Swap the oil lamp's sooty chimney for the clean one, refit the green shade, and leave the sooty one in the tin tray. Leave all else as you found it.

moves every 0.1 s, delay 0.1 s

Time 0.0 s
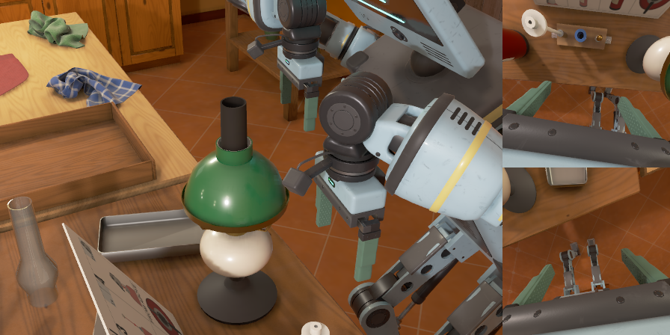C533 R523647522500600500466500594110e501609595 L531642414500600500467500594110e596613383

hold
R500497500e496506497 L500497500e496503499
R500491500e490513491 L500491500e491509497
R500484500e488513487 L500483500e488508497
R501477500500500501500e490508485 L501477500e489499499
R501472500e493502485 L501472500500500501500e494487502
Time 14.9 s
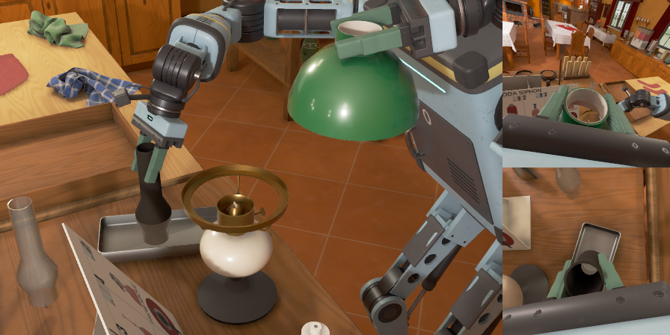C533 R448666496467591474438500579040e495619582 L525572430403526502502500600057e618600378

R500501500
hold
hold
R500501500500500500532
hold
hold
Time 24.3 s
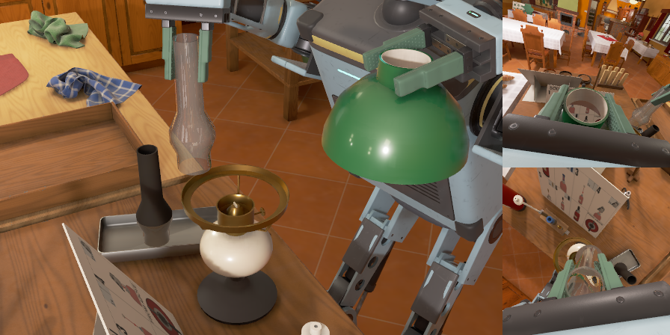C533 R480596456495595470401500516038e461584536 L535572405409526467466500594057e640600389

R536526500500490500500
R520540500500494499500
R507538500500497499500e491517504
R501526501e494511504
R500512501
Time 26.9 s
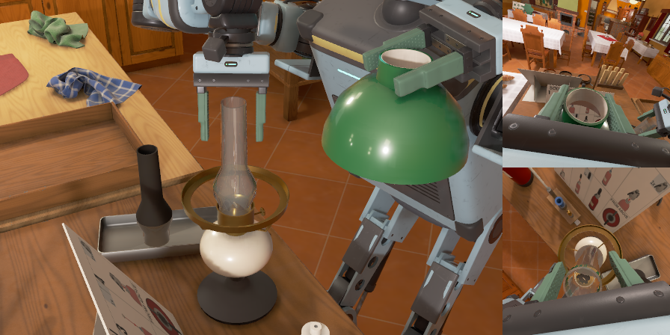C533 R493622456499595470400500503072e456596536 L535572405409526467466500594057e640600389

R500486505 L490501511500505500500
R500472509 L481502522500509500500
R500458514 L471503533500513500500
R497458523e503478517 L465504540500516500500
R491470536500501500500 L463504543500518500500
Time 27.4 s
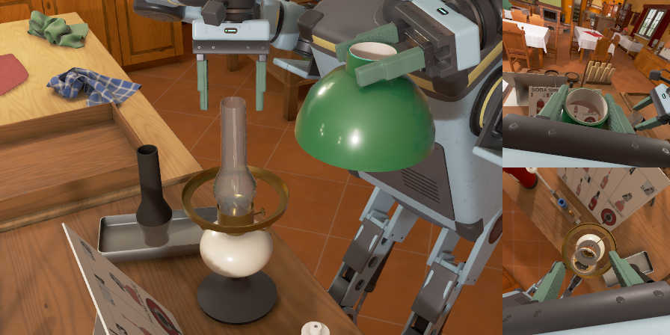C533 R493608461499595469400500503072e457591538 L525573416405526482481500598057e633598387

R486484547 L462505545500519500500e464492497
R483494553500501500500 L462505545500518500500
R482498553 L464504544500518501500
R482499552500501500500 L465504543500518501500
R485499545 L465505542500518500500
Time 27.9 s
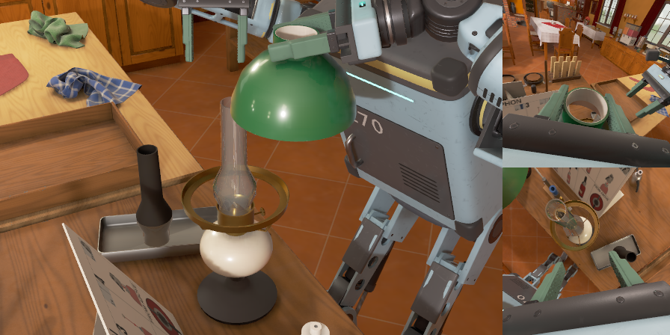C533 R485602487498595469400500504072e454590559 L505576440405526515516500599057e612595386

R489499534501501500500e501506532 L465506542500518500500e455500506
R493500520e502502520 L468514539500517500500e460505506
L473526534500514500500e467513504
L481537524500510500500e477519501
L490545513500506500500
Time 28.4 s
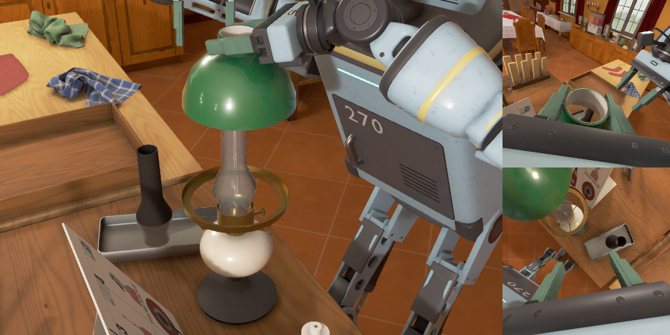C533 R480602500498595469400500505072e453594574 L488585460413526542544500590057e590598388

R501500500 L497544505
L500531501
L501519500500500500500
L501508500
hold
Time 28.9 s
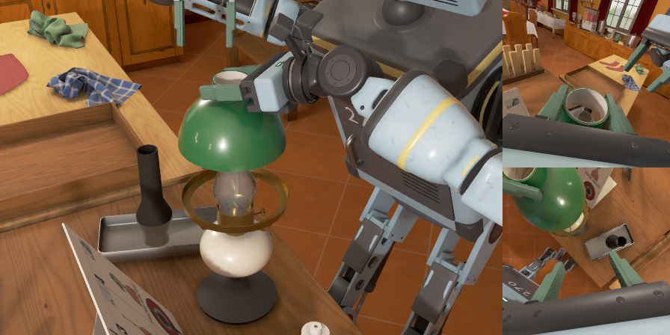C533 R481602500498595469400500505072e453594574 L486602462415526546547500588057e587609387

hold
L500499500
L500502500
L501507500
L502515500
L502524500
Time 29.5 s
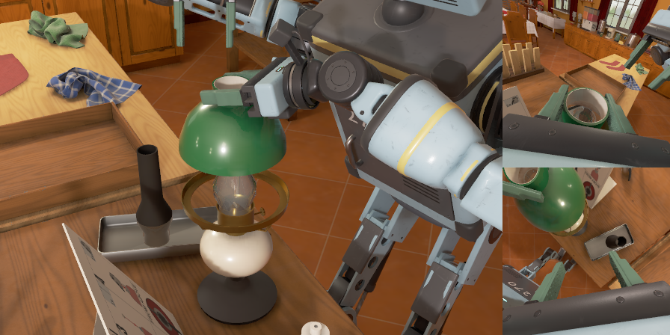C533 R481602500498595469400500505072e453594574 L486604462415526545547500588057e587610387

L502531500
L501536499
L501534500
L501528501e503518500
L501522501
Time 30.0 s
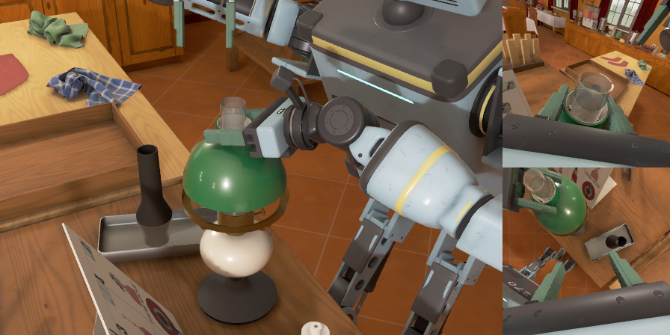C533 R481602500498595469400500505072e453594574 L486621462415526545547500588057e589622386

L500514500
L500510500
L500508500
L500506500
hold
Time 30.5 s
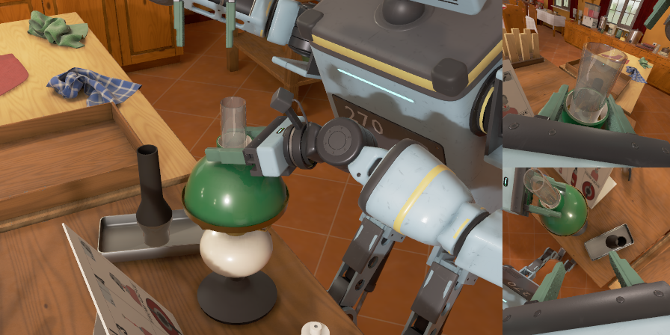C533 R481602500498595469400500505072e453594574 L486629462415526545547500588057e589628386

hold
L500500500500500500531
hold
hold
hold
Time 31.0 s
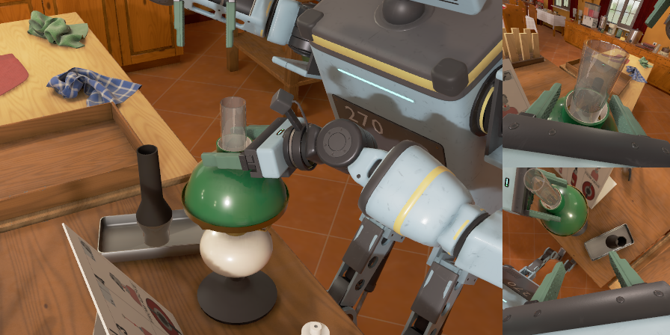C533 R481602500498595469400500505072e453594574 L486629462415526545547500588087e589628386

L501500500
L506497497
L514494492
L524489487
L533486483
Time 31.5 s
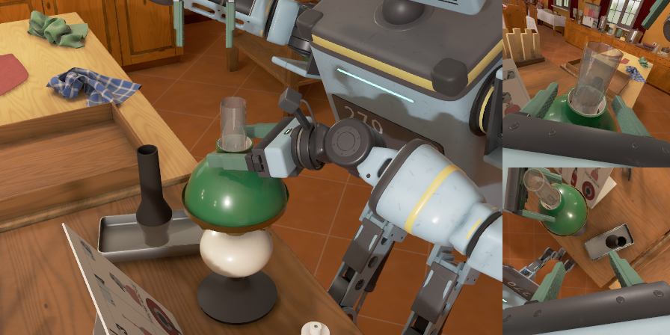C533 R480602500498595469400500505072e453594574 L491627460415526545547500588088e593627385

L537484480
L539483479
L538483480
L535484481
L527489485
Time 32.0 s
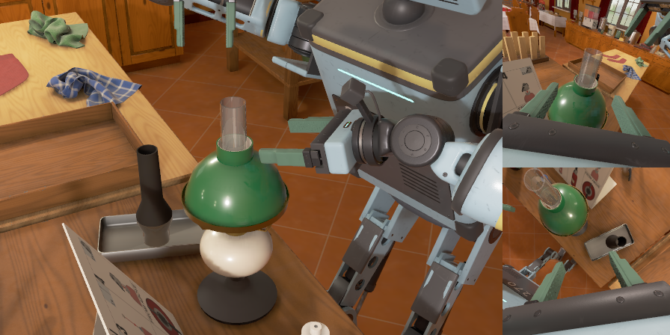C533 R481602500498595469400500505072e453594574 L511618449415526545547500588088e618618382

L518492491e525493505
L508496496
hold
hold
hold
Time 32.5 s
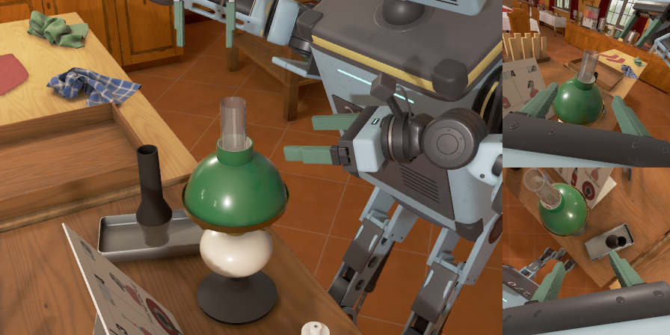C533 R481602500498595469400500505072e453594574 L517615446415526546547500588088e631615384

hold
hold
hold
hold
hold
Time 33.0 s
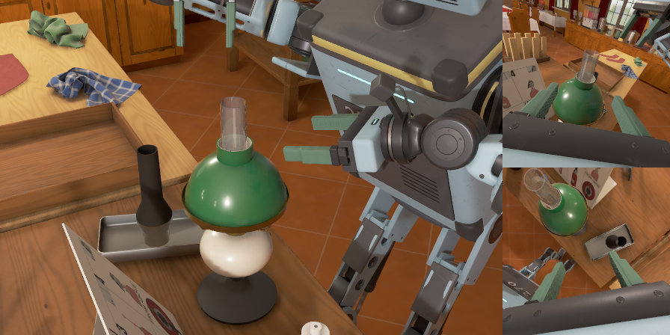C533 R481602500498595469400500505072e453594574 L517616446415526546547500588088e631615384

hold
hold
hold
hold
hold
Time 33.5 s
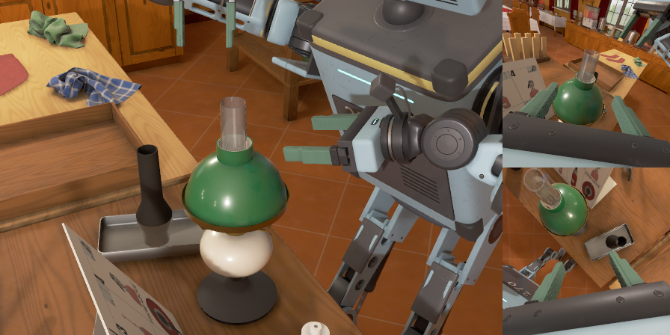C533 R481602500498595469400500505072e453594574 L517616446415526546547500588088e631615384

done
